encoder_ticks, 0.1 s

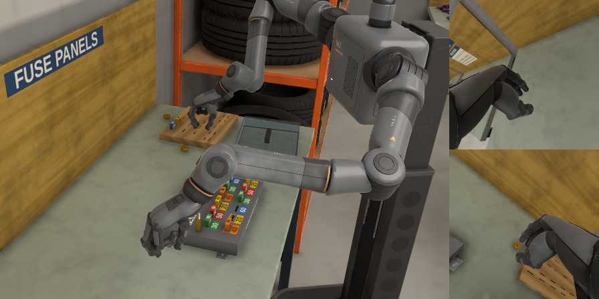R joints 85 81 -124 133 22 -64 126, 495 -254 127, 4 -1 -100, 89 -45 4, 24, tips 16 26 123, 25 67 125, 6 67 124, -13 40 66. L joints 28 56 -22 85 43 -63 29, 668 437 168, -1 1 -100, -98 -17 1, 30, tips 17 -24 124, 26 -70 125, 6 -70 124, -13 -40 67. Torso joints 755. Base. Camera 739 1327 872, -18 -87 -46, -98 18 5
3019,2965,640,3558,2298,1317,3481,24,16,26,123,25,67,125,6,67,124,-13,40,66,2371,2683,1799,3010,2541,1330,2378,30,17,-24,124,26,-70,125,6,-70,124,-13,-40,67,755,0,0,2048

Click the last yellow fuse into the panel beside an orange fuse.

3002,3034,639,3515,2288,1400,3422,24,16,27,123,26,68,124,6,68,124,-13,40,66,2371,2682,1798,3010,2540,1330,2378,31,17,-23,124,25,-71,125,6,-70,124,-13,-40,67,755,0,0,2048
